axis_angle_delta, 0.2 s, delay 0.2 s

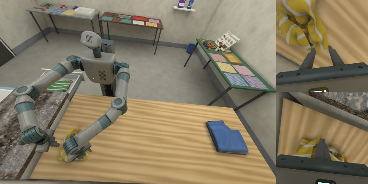R 739 -145 853, 0 1 -100, -97 -25 0, 0. L 769 81 846, 0 0 -100, -74 67 0, 52. Base. Camera 864 379 1752, -63 3 -77, -8 99 11

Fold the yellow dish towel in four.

right position: 0.0 0.0 0.0
left position: 0.4 -0.5 -0.8; rotation: -0.17 0.13 -0.98 1.0; gripper: 4.9
base: 0.0 0.0 0.0
